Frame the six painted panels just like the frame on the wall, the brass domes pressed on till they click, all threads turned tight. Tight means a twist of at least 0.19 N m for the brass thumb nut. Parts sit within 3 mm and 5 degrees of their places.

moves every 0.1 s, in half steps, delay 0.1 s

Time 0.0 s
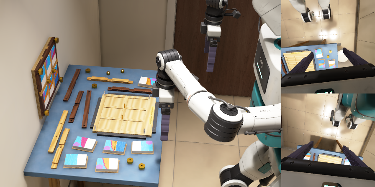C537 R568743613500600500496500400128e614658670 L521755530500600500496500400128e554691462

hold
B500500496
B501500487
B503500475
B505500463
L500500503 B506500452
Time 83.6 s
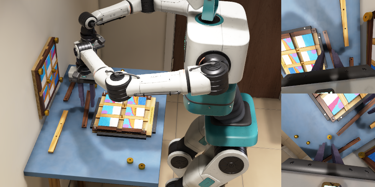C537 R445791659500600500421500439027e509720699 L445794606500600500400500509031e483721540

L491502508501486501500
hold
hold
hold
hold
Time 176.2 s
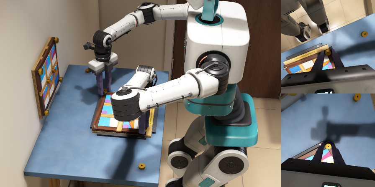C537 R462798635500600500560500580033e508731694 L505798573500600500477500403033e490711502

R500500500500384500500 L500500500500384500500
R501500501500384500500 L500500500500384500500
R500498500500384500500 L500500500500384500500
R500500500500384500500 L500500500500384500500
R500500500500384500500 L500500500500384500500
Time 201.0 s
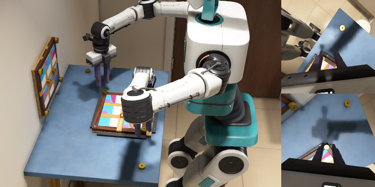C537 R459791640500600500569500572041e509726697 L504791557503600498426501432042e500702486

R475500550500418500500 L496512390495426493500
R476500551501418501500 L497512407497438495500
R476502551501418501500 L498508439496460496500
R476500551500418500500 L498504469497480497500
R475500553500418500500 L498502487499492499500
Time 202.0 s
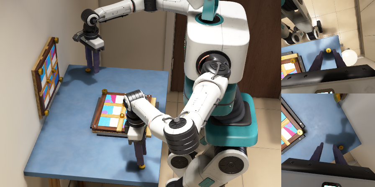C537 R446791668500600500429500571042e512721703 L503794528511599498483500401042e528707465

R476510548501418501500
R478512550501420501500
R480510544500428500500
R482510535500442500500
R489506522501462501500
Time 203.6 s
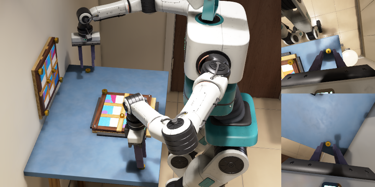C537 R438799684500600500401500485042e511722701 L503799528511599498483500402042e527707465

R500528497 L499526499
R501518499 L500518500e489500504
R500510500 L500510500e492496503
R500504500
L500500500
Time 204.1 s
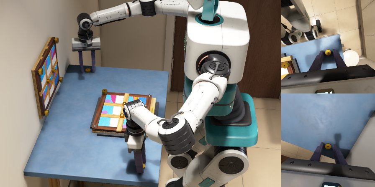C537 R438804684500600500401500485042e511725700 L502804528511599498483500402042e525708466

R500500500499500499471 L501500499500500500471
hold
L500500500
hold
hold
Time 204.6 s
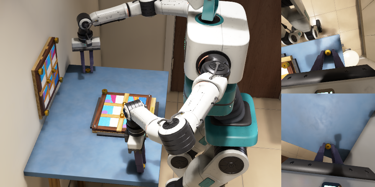C537 R438805684500600500401500485024e510725700 L503804528511599498483500402025e525708466

hold
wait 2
R500492500 L500492500
R500478500 L500480500
R500456500 L500458500
R503442500500498500500 L499442501500498500500
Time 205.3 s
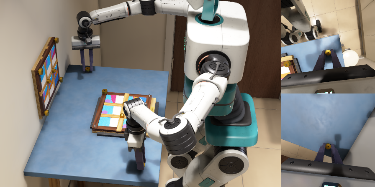C537 R438801684500600500401500485024e511724700 L503801528510599498483500402024e526708466

R511446494500490500500 L492448512500492500500
R524462481500478500500 L480462522499480499500
R547480464501456499500 L457480545499458499500
R572494449500434497500 L436494566500436500500e422484546
R585502437499420499500 L423500581501424501500e414484561
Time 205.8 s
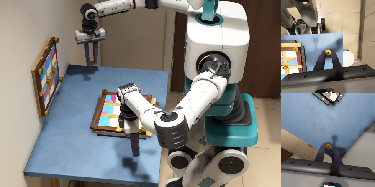C537 R446790678500600501408500460024e514719706 L496791536511599500507499400024e521704468

R592502432499414499500 L418500587501418501500e420488563
R596502430500414497500 L415502590501414501500e425496570
R596502430500414497500 L413506589500414503500e432502571
R596502430500412497500 L413510589500414503500e439506575
R595500429498412496500 L413510589500414503500e447506576
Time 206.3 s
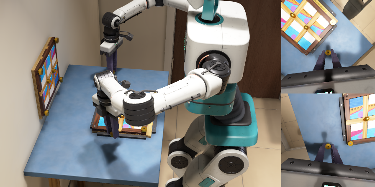C537 R471790659499600501466500406024e522719714 L473791560508599507576499435024e499702487

R595504429500412497500 L423512578501424501500e455506575
R593506428500412497500 L433510564502436504500e468506560
R595510429500412497500 L457506539500458503500e481508539
R592510432499414499500 L477502520501478501500e493500517
R584512438499422499500 L491502508e498502506
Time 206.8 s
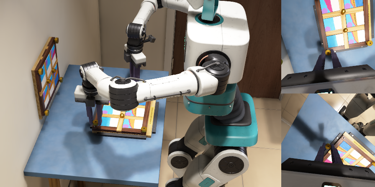C537 R497792640500600501548501412024e520720712 L456794577502599510599499487024e488704506

R570510447500436497500
R546506466500458497500
R523502483500478500500
R508502494
hold
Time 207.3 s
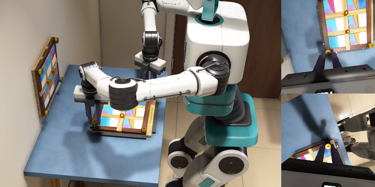C537 R511794630500600501581501441024e514723705 L456794578501599511599500489024e487704507

R500500500
hold
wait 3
R500502500 L497502500
R500506500 L497506500
R501508499 L499508501
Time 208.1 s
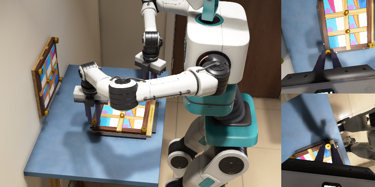C537 R511794630500600501581501441024e514723704 L455794578501599511599500489024e487704507

R500506500 L499506501
hold
R497502500 L497502500
R499502499 L499502499
R501500496 L503502497
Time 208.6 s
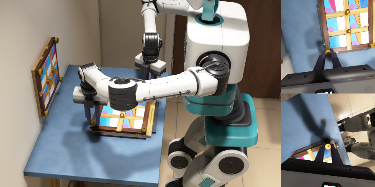C537 R511796630500600501581500441024e514724704 L455795578501599511599500489024e487705508

R503502497 L505502497
R504502501 L506502500
R503502503 L502502504
R499502504499500499500 L499502504
R499504501 L499504501
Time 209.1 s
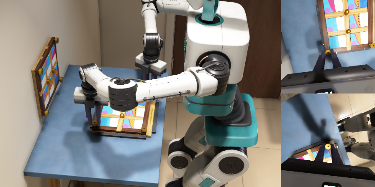C537 R511796630500600501581501441024e514724704 L455796578501599511599500489024e487705507

R499508499 L499508499
R499510499 L499508499
R500508500 L499506499
L500504500
hold
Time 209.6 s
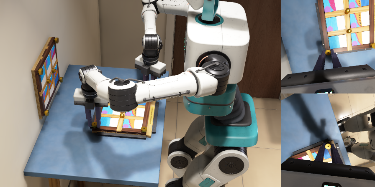C537 R511798630500600500581500441024e514725705 L455797578501599511599500489024e487706508

hold
L499502501499500501510
hold
hold
hold
L500500500
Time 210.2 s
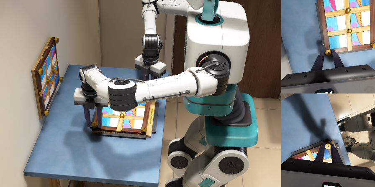C537 R511798630500600500581500441024e514725705 L455798578501599510599500489034e487706508

hold
L499498499500480500500
L499500499500446500500
L497500500500418500500
L497500500499402499500e499488504
L499500499496394499500
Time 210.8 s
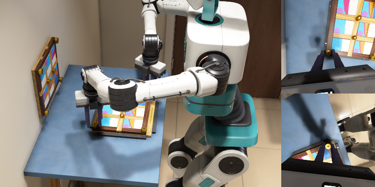C537 R511798630500600500581500441024e514725705 L455797578497599510597500526034e487705508

L499500499496392499500
L500500497497392497500
L501500499498392496500e494492519
L501500499500392497500
L501500499500392497500
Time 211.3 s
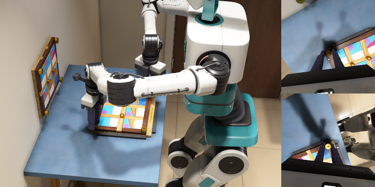C537 R511798630500600500581500441024e514725705 L455797578494600502529500596034e486703512

L503502500501394496500
L501500501501394496500e497496513
L501500501503392497500
L501500501503392497500
L501500501503398497476
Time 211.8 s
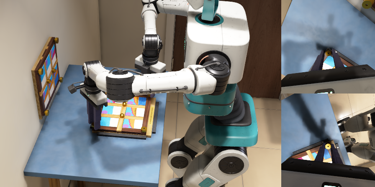C537 R511798630500600500581500441024e514725705 L455798578498600498433500574034e485702515

L500500503504408498500
L502500504503432500500
L501500501500468500500
hold
hold
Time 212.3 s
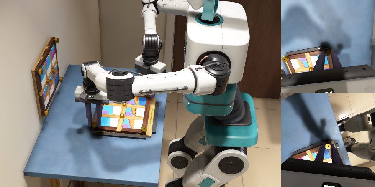C537 R511798630500600500581500441024e514725705 L455798578500600500401500512024e485703515

hold
hold
R500500500500540500500 L500500500500540500500
R500500500500580500500 L500500500500582500500e500500500
R500500500500600500500 L500500500500602500500
R501500499500608500500 L500500500500610500500
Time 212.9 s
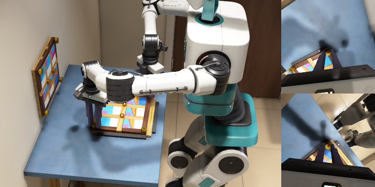C537 R511798630500600500552500414024e515727705 L455798578500600500414500551024e485703515

R501500499500612500500 L500500500500614500500
R501500499500614500500 L500500500500616500500
R500500500500614500500 L500500500500618500500e500500500
R500500500500614500500 L500500500500618500500
R500500500500614500500e507518495 L500500500500616500500
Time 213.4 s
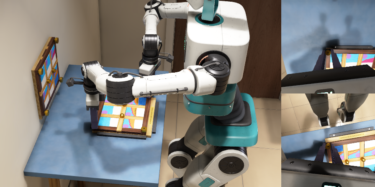C537 R511798630500600500449500414024e517733705 L455798578500600500506500600024e485704514

R500500500500614500500 L500500500500616500500
R500500500500614500500 L500500500500616500500
R499500499500614500500 L500500500499616499500
R499500499500614500500 L500500500499616499500e499502504
R500500500500614500500 L500500500500616500500
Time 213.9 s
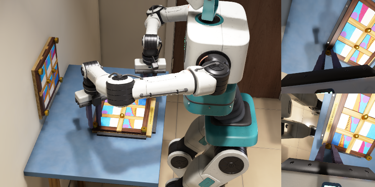C537 R511798630500600500400500506024e520739704 L455798578500600500592500539024e485706514

R500500500500614500500e504508498 L500500500500616500500
R500500500500614500500e500500500 L500500500500616500500
R500500500500614500500e501502499 L500500500501618499500
R500500500500614500500e500500497 L501500501501618499500
R500500500500614500500e499498499 L501500501500616500500
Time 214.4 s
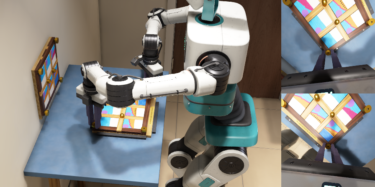C537 R511798630500600500459500591024e521742703 L455798578500600500575500434024e485706513

R500500500500614500500e499498499 L501500501500616500500
R500500500500614500500e501504499 L501500501500616500500
R500500500500614500510e499498499 L501500501500614500510
R500500500500606500500 L500500500500606500500
R500500500500582500500 L500500500500586500500
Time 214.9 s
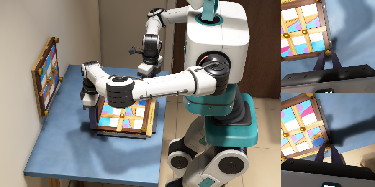C537 R511798630500600500561500579026e521742703 L455798578500600500476500403024e485707513

R500500500500514500500 L500500500500516500500
R500502500500442500500 L500500500500442500500
R500500500500402500500 L500500500500402500500e499490504
R500500500500388500500e485468505 L500500500500388500500
R501500501500384500500 L500498500500384500500
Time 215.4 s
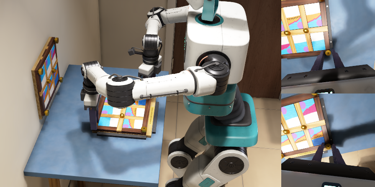C537 R511798630500600500537500593034e521741704 L455798578500600500503500400034e485707513

R500500500500384500500 L499500499500384500500
R500500500500384500500 L499500499500384500500
R500500500500384500500 L500500500500384500500
R500500500500384500500 L500500500500382500500
R500500500500384500500e489470501 L500500500500382500500
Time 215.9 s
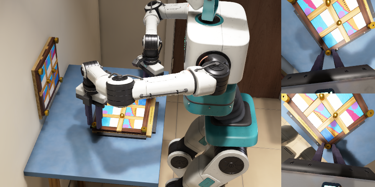C537 R511798630500600500433500574034e518734705 L455798578500600500591500459034e485706514

R500500500500384500500 L500500500500384500500
R500498500500384500500 L500500500500384500500e499492504
R500500500501384499500 L500500500500384500500
R500500500501384499500 L500498500499384501500
R500500500500384500500 L501500499500384500500
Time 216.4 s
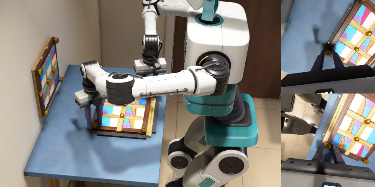C537 R511798630500600500404500472034e515727705 L455798578500600500577500564034e485705514

R500500500500384500500 L501500501500384500500
R500500500500384500500 L500500500500384500500
R500500500500384500500e491470498 L500500500499384501500e497490503
R500500500501384499500 L500500500500384500500
R500498500501384499500 L500500500500384500500
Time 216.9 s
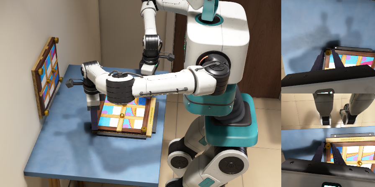C537 R511798630499600500482500402034e513721704 L455798578500600500477500597034e485704514

R501500499500384500500 L500502500500384500500
R500500500500386500476 L500500500500386500476
R500500500500394500500 L500500500500394500500e500488503
R500500500500408500500 L500500500500408500500
R500500500500446500500 L501498501500446500500
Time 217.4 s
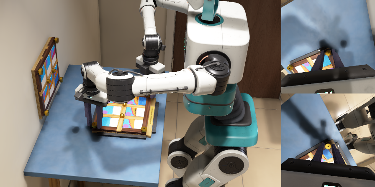C537 R511798630500600500577500436034e511715703 L455798578500600500404500528034e485703514

R500500500501482499500 L500500500500482500500
hold
R500500500500500500500
hold
hold
R500500500500540500500 L500500500500540500500
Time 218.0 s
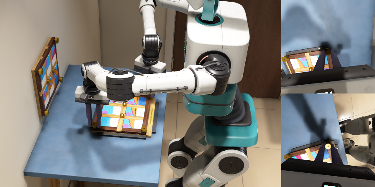C537 R511798630500600500586500449024e511714703 L455798578500600500401500512023e485702515

R500500500500582500500 L500500500500582500500
R500500500500602500500 L500500500500602500500
R500500500500610500500 L500500500500610500500
R500500500500616500500e506516505 L500500500500614500500
R500500500500616500500 L500500500500616500500
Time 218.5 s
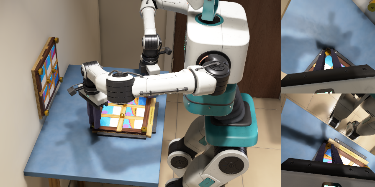C537 R511798630500600500520500402024e512718704 L455798578500600500443500582023e485704514

R500500500500616500500 L500500500500618500500
R500500500500616500500 L500500500500616500500e500502500
R500500500501616501500 L500500500500616500500
R500500500501616501500 L500500500500616500500
R500500500500616500500 L500500500500616500500
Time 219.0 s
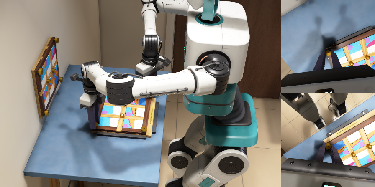C537 R511798630500600500421500439024e514724705 L455798578500600500548500588023e485705514

R499500499499616501500 L500500500500616500500e500500500
R499500499499618501500 L499500501500618500500
R499500499500618500500e506518502 L499500501500618500500
R499500499500616500500 L499500501500616500500
R499500499499616501500 L500500500500616500500e500500500
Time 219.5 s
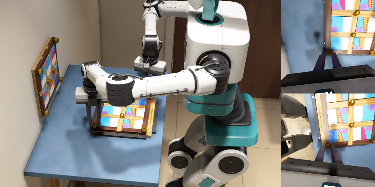C537 R511798630501600500410500545023e516730705 L455798578500600499600500495023e485706514

R499500499500616503500 L500500500501616499500
R500500500501616501500 L500500500501616499500
R500500500500616500500 L500500500500616500500
R500500500500616500500 L500500500500616500500
R500500500500616500500e506516500 L500500500500616500500e500496500
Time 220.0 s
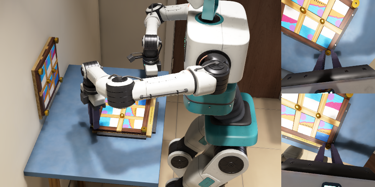C537 R511798630500600500500500600023e519737704 L455798578500600500540500408023e485707513

R500500500501614501510 L500500500500616500510
R500500500501606501500 L500500500500608500500
R500500500500584500500 L500500500500584500500
R500500500500514500500 L500500500500514500500
R500500500500442500500 L500500500500442500500
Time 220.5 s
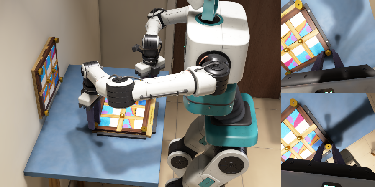C537 R511798630500600500578500563033e522743703 L455798578500600500453500412033e485707513

R500500500500404500500 L500500500500402500500
R503500500500388500500 L500500500500388500500e500494500
R500500500500384500500 L500500500500384500500
R500500500500384500500 L500500500500384500500
R500500500499384499500 L500500500500384500500
